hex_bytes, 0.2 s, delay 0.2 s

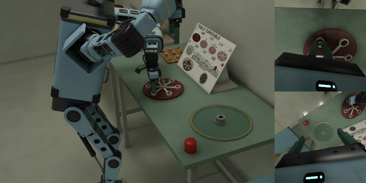R 119 513 1325, 0 100 0, -8 0 100, 110. L 25 929 1615, 0 100 -1, -14 1 99, 20. Base. Camera 976, -4 50 86, 100 7 0

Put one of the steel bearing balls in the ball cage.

80080080080080080000080180180A8008008009E7800800800
